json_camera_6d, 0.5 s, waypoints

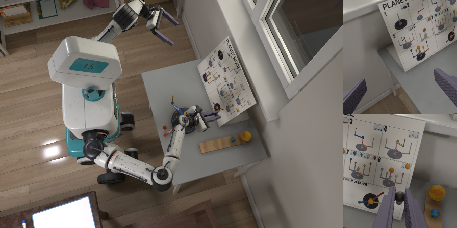R 240 6 1564, 76 -14 64, 42 85 -31, 17. L 12 -447 1646, 70 41 59, -20 90 -39, 128. Base. Camera 1646, 3 -35 -93
{"right": {"position": [0.240, 0.006, 1.564], "rotation": [0.502, -0.502, -0.704, 0.416, 0.854, -0.311], "gripper": 0.017}, "left": {"position": [0.012, -0.447, 1.646], "rotation": [0.687, -0.153, -0.710, -0.198, 0.901, -0.385], "gripper": 0.128}, "base": [0.000, 0.000, 0.000]}

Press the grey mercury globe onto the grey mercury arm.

{"right": {"position": [0.147, -0.045, 1.556], "rotation": [0.475, -0.544, -0.692, 0.504, 0.812, -0.294], "gripper": 0.000}, "left": {"position": [0.012, -0.447, 1.646], "rotation": [0.687, -0.153, -0.710, -0.198, 0.901, -0.385], "gripper": 0.128}, "base": [0.000, 0.000, 0.000]}
